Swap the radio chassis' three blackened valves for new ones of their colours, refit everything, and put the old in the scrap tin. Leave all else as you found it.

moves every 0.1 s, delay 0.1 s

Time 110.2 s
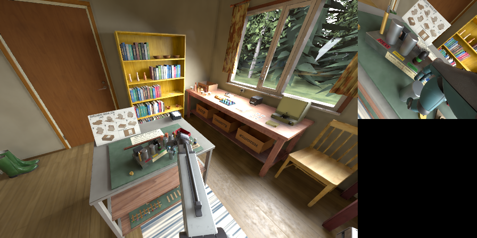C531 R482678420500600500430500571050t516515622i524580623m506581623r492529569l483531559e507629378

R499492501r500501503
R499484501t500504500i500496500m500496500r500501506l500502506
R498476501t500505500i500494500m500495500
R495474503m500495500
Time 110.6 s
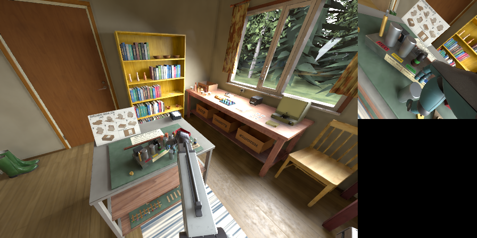C531 R482674421500600500430500571053t515514622i524581623m506581623r492531575l482531568e507626378

R491478506i500495500m500495500
R487483508
R483486510t500501500
R478489512t500502500
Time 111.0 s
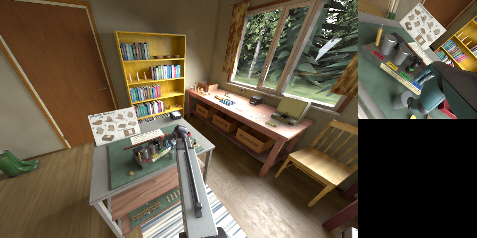C531 R479663422500600500430500571041t515518622i524574623m506575623r492531578l482532570e504617381

R473493515t500502500
R469496518i500499500m500498500
R466498519t500508499i500495500m500495499r500500498l501500499
R469501517t500502500i500499500m500499500r499500500l500500501
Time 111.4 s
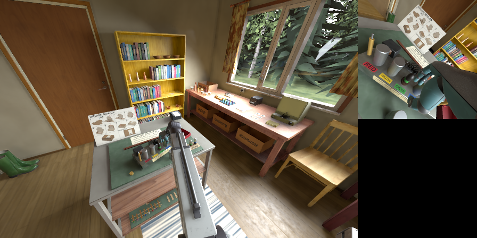C531 R467659429500600500430500571039t515520622i524574623m506573623r492531578l482532570e494614387

R478502512i500501500m500502500
R488502507
R495502503
hold
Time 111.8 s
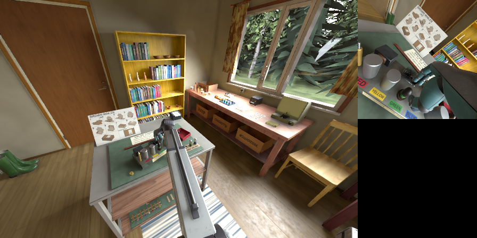C531 R457659434500600500430500571036t515522622i524573623m506573623r491531578l481532571e486614393

hold
R501507500500501500500
R501514501
R500521501
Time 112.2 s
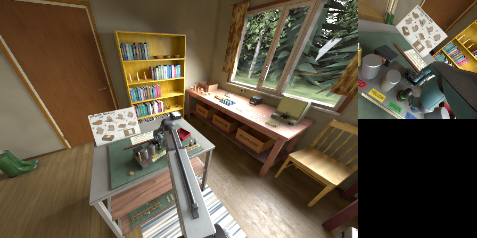C531 R457660434500600500430500572037t515522622i524573623m506574623r491531578l481532571e486614393

R500524501t500502500i500498500m500498500
R500520500t500505500i500495500m500495500
R500515500t500505500m500495500
R500509500t500505500i500495500m500495500
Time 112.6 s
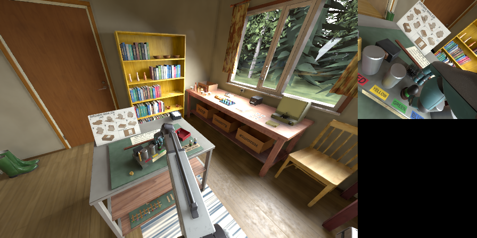C531 R457668434500600500431500572033t515524622i524571623m506572623r491531578l481532571e486621393

Rt500504500i500495500m500495500
R500502501t500504500i500495500m500495500
Rt500504500i500495500m500495500
Rt500505500i500495499m500500499
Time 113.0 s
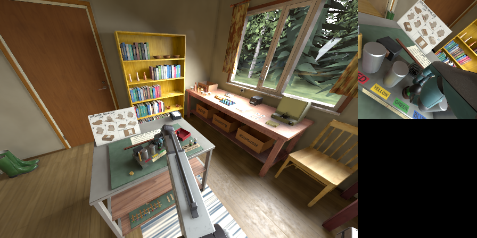C531 R457670434500600500431500572022t515529622i524565623m506566623r491531578l481532571e486623393

Rt500506498i499496499m500496498l501501500
Rt502521491i498489497m499488495r501499497l501500497
Rt503528486i497485496m499483493r501499496l502499496
Rt503527487m499484494l502499496
Rr500499496l502500496
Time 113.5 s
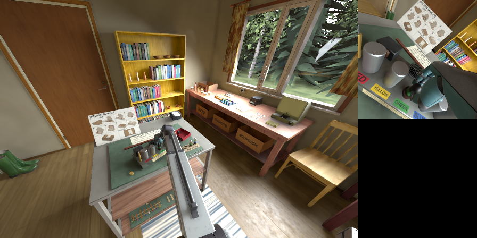C531 R457670434500600500431500572016t516533621i524562623m506565622r492530576l482532568e486623393

Rt503528486i498485495m499484493r500499496l502500496
Rt504532484i498483495m499482492r500499496l501499496
Rt505535481i497481494m500480491r500499496l501499496
Rt504534482i497482494r500499496l500499496
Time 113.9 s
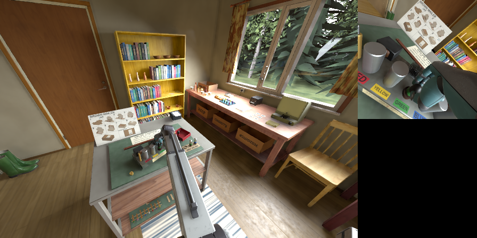C531 R457670434500600500431500572015t515533621i524562623m505564623r492529572l484531563e486623392

R500498501t502526488i497487496m500485494r500499496
R500494500r500499496l500500497
R500490500t503530484i497485495m498483492r500500496
R501488500t503529485r500500496
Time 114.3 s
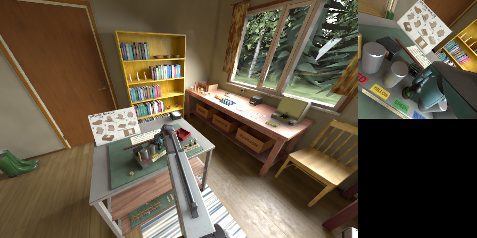C531 R457669434500600500431500572015t516532622i524561623m506564623r492528568l483530559e486622392

R500490501t502526487i498486496m500485493l500501499
R500492501t502526488
R500495501i497487496r500501498
hold
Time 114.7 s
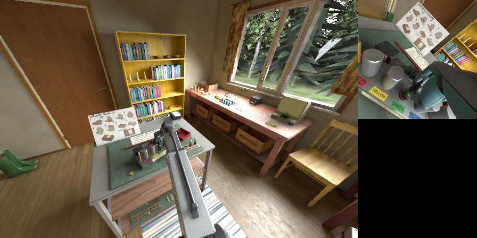C531 R457664434500600500431500572015t516533621i524561623m506564623r492528565l483531557e486618393

hold
hold
hold
R500496501t502524489i499488496m500487494r499500498
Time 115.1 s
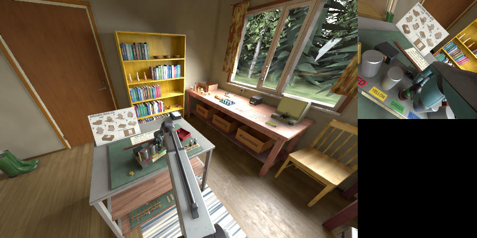C531 R457663434500600500431500572015t516533621i523562623m505564623r492529564l483531556e486617393

R501488501t501520492i499490497m500489495
R502481503500501500500t500517494i499491498m500490496
R503478505t500515494i498493498
R505477507500502500500t500514495i499493499m501491497
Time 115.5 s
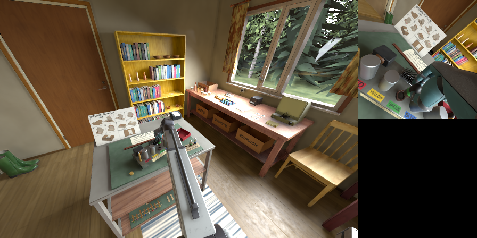C531 R458657435500600500431500573016t515532622i524562623m505564623r492529564l483531556e486613393

R507478510500502500500t500513496i499494499m501492497
R509480512500502500500t500512496
R510483515500503500500t500512496i499495499m500492497
R512486517500504500500i499496499m499493497
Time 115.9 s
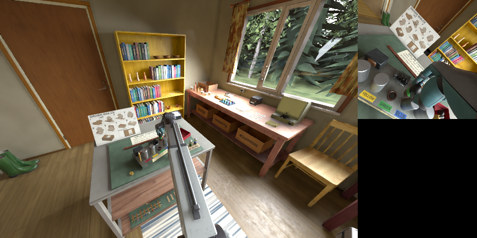C531 R461647439500600500434500575017t514531622i524561623m507564623r492529564l483531556e488605396

R514489519500505500500t501512496
R516491521500505500500i499497499
R518493523500505500500
R519496525500505500500
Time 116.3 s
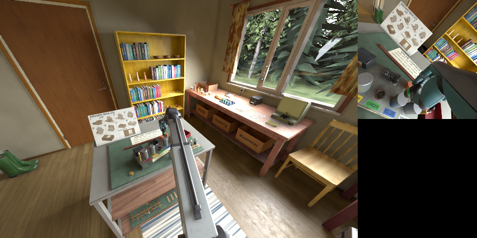C531 R468642447500600500439500579017t514531622i524561623m506564623r492529564l483531556e492599403

R520498526500505500500
R521500528500505500500
R523502530501506500500
R525505532501507500500
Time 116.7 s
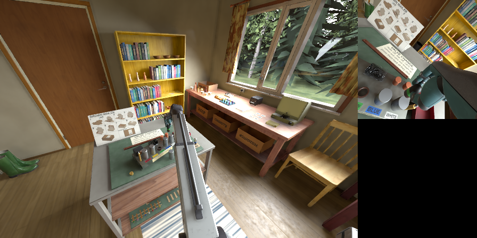C531 R477640459500600500445500584017t514531622i524561623m506564623r492529564l483531556e498598412

R526507533500507500500t502512496i499496499
R528509536500507500500t502511497m500493498
R529510538500508500500
R527512535500508499500t501512496i499495499
